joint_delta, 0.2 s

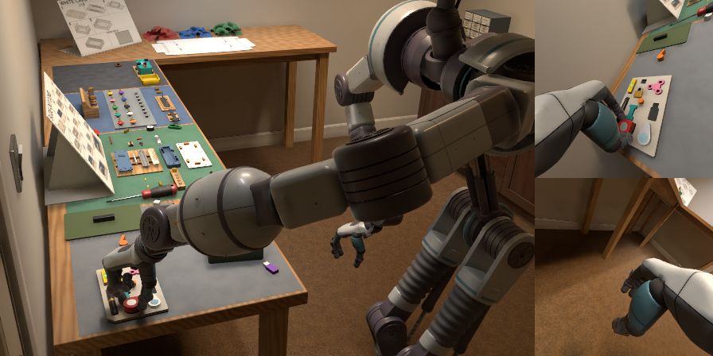R joints 11 63 -86 110 -23 -82 160, 74 -415 515, 0 -1 -100, 50 -86 1, 60, tips 21 18 153, 30 98 155, 6 98 154. L joints 114 37 -122 89 76 -26 26, 811 114 882, 1 1 -100, -79 62 0, 15, tips 21 -34 153, 23 -83 154, 9 -56 79. Torso joints 500. Base. Camera 806 1131 1676, -24 -86 -45, -97 26 2

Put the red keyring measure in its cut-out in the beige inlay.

R499498499497501501500501t501500500i500500500m500500500 L501499494502502501501485t501491498i501508499m500500500 T502 B500500500
